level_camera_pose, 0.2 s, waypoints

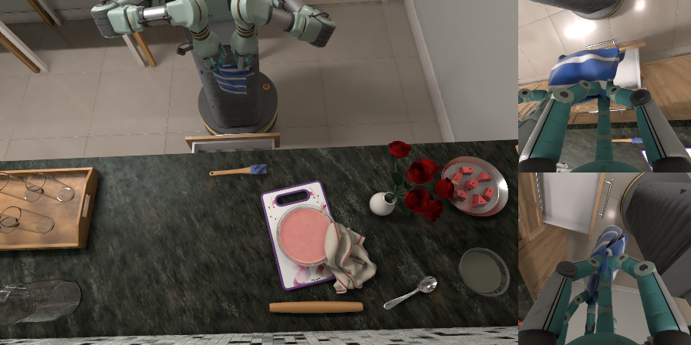R -193 855 753, 13 99 1, 21 -4 98, 2, tips 0 -8 147, 7 6 145, -8 6 146. L -93 855 756, -14 99 0, 95 13 30, 4, tips 0 6 146, 10 -8 146, -10 -7 147. Base. Camera 1899, -4 93 36, 100 4 0
R452714438513599501521496598002t500500500i500500500m500500500 L477714439486599500595513530004t500500500i500500500m500500500 B500500500

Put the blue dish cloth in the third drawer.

R452721438514599501522496598027t500525483i473483477m530481474 L477721439486599500595513529028t500475482i472518477m532520474 B500501500
